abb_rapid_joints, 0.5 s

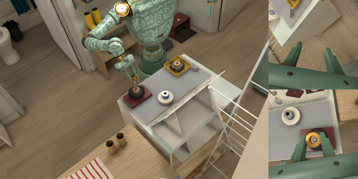R joints 59 76 -36 103 107 -94 -140, 517 -445 1105, 50 9 -86, 18 -98 0, 31. L joints 97 76 -70 133 -107 90 -107, 396 237 1145, 33 -38 -87, -56 66 -50, 52. Torso joints 352. Base. Camera 1413 -801 2113, -61 23 -76, 52 84 -15
T_ROB_R: MoveAbsJ [59.2,75.8,-36.4,102.8,107.1,-94.1,-140.3], vmax, fine, tool0;
T_ROB_R: g_MoveTo 30.9;
T_ROB_L: MoveAbsJ [97.0,76.0,-69.7,132.9,-106.7,89.9,-107.4], vmax, fine, tool0;
T_ROB_L: g_MoveTo 51.9;
Set_torso [351.8];
Set_base [0.0,0.0,0.0];

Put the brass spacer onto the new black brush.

T_ROB_R: MoveAbsJ [53.6,76.9,-37.0,103.6,102.7,-86.5,-143.1], vmax, fine, tool0;
T_ROB_R: g_MoveTo 20.4;
Set_base [0.0,0.1,0.0];
